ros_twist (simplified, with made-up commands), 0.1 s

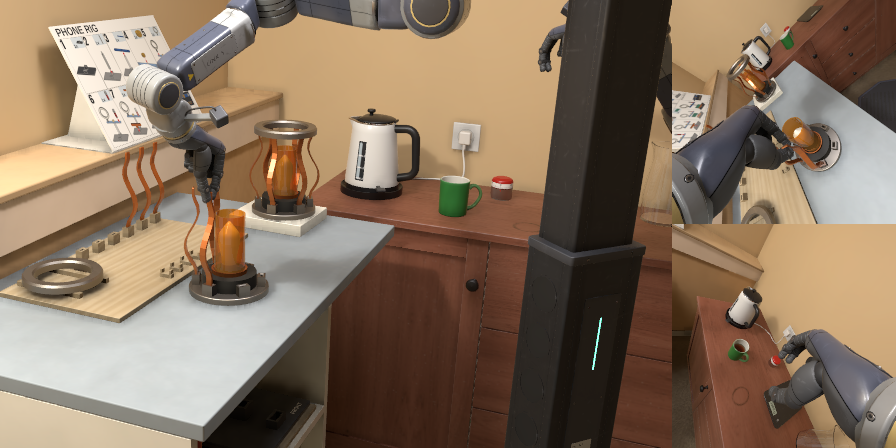R 404 -337 382, 20 0 -98, 98 0 20, 46, tips 15 16 124, 23 77 125, 6 77 125, -10 41 66, -21 39 59. L 247 549 209, 3 -5 -100, -62 78 -6, 0, tips 15 -40 125, 17 -55 126, 7 -45 64, -10 -42 58, -22 -41 52. Base. Camera -1107 981 637, 84 -43 -32, -44 -90 4

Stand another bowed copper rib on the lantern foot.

right_twist: {linear: {x: 0.000, y: 0.000, z: 0.000}, angular: {x: 0.00, y: 0.00, z: 0.00}}
right_gripper: {position: 0.046}
right_thumb: {thumb_x: 0.000, thumb_y: 0.000, thumb_z: 0.000}
right_index: {index_x: 0.000, index_y: 0.000, index_z: 0.000}
right_middle: {middle_x: 0.000, middle_y: 0.000, middle_z: 0.000}
right_ring: {ring_x: 0.000, ring_y: 0.000, ring_z: 0.000}
right_little: {little_x: 0.000, little_y: 0.000, little_z: 0.000}
left_twist: {linear: {x: 0.000, y: -0.001, z: -0.028}, angular: {x: 0.00, y: 0.00, z: 0.00}}
left_gripper: {position: 0.000}
left_thumb: {thumb_x: 0.000, thumb_y: 0.000, thumb_z: 0.000}
left_index: {index_x: 0.000, index_y: 0.000, index_z: 0.000}
left_middle: {middle_x: 0.000, middle_y: 0.000, middle_z: 0.000}
left_ring: {ring_x: 0.000, ring_y: 0.000, ring_z: 0.000}
left_little: {little_x: 0.000, little_y: 0.000, little_z: 0.000}
cmd_vel: {linear: {x: 0.000, y: 0.000}, angular: {z: 0.00}}
